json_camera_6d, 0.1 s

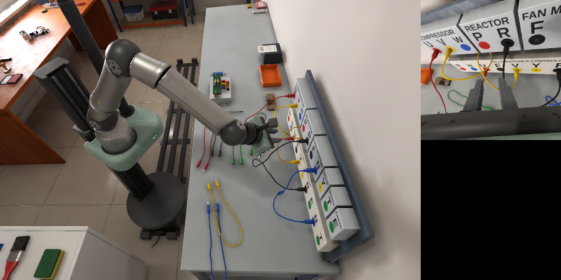R 230 -14 808, 74 3 67, 26 91 -33, 25. Base. Camera 1710, -10 -61 -79
{"arm": {"position": [0.230, -0.014, 0.808], "rotation": [0.618, -0.423, -0.662, 0.262, 0.906, -0.333], "gripper": 0.025}, "base": [0.000, 0.000, 0.000]}

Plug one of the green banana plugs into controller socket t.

{"arm": {"position": [0.212, -0.018, 0.819], "rotation": [0.670, -0.559, -0.489, 0.460, 0.829, -0.318], "gripper": 0.025}, "base": [0.000, 0.000, 0.000]}
